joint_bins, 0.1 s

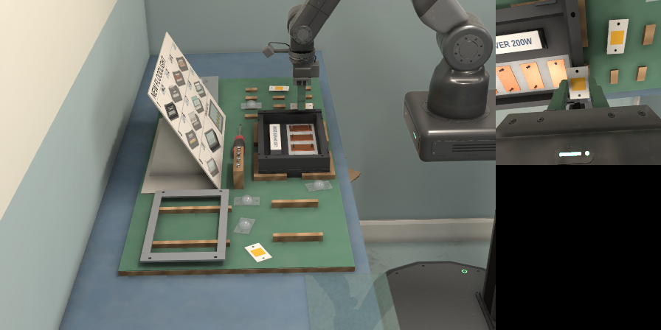R joints 3 40 107 0 33 -1, 450 -84 94, 0 0 -100, -3 -100 0, 33. Torso joints 526. Base. Camera 556 1758 932, 2 -87 -49, -100 -1 -3

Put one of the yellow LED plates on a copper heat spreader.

122 129 129 128 126 132 65 128 128 128 128
